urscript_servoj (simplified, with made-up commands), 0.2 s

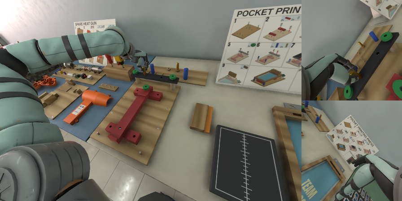R joints 107 91 -62 106 124 -89 51, 539 -273 1085, 0 0 -100, 94 34 0, 81, tips 13 -10 103, 18 89 104, 3 90 105. L joints 129 104 -114 111 94 -57 54, 554 400 961, 7 5 -100, -100 0 -7, 5, tips 13 -30 104, 20 -48 105, 5 -47 105. Torso joints 145. Base. Head 36 35. Camera 199 52 1253, 49 49 -72, 57 -81 -15
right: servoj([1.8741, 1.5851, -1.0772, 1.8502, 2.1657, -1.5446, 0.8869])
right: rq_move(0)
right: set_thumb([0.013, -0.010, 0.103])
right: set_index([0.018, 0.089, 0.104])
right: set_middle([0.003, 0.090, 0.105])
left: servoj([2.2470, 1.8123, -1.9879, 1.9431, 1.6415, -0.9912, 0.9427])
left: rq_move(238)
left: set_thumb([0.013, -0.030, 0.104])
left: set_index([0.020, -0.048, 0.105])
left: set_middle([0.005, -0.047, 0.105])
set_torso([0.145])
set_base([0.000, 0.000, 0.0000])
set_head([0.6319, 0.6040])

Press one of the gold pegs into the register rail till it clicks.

right: servoj([1.8752, 1.5806, -1.0780, 1.8461, 2.1649, -1.5467, 0.8877])
left: servoj([2.2277, 1.8145, -1.9951, 1.9506, 1.6037, -0.9574, 0.9534])
left: rq_move(255)
left: set_thumb([0.015, -0.045, 0.099])
left: set_index([0.018, -0.039, 0.102])
left: set_middle([0.005, -0.040, 0.101])
set_base([0.000, 0.000, -0.0003])
